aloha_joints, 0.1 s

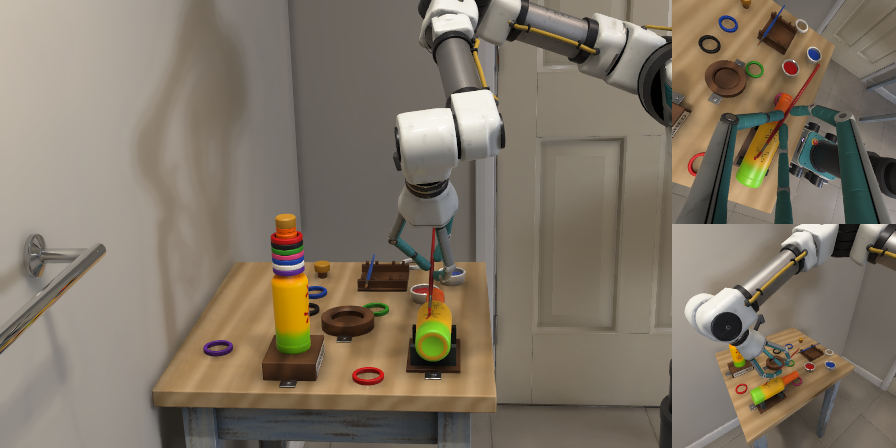R joints 121 -7 -110 104 115 -99 -81, 446 40 127, 2 -59 -81, -100 -4 0, 15, tips 0 -6 199, 15 8 199, -16 8 199. Torso joints 252. Camera 337 1419 636, 17 -94 -30, -98 -17 -5
[2.110, -0.129, -1.921, 1.812, 2.011, -1.727, -1.411, 0.09, 0.000, -0.006, 0.199, 0.015, 0.008, 0.199, -0.016, 0.008, 0.199, 0.252]

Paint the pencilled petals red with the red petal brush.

[2.118, -0.117, -1.915, 1.823, 2.015, -1.732, -1.412, 0.00, 0.000, 0.005, 0.195, 0.015, 0.000, 0.197, -0.016, 0.001, 0.197, 0.252]
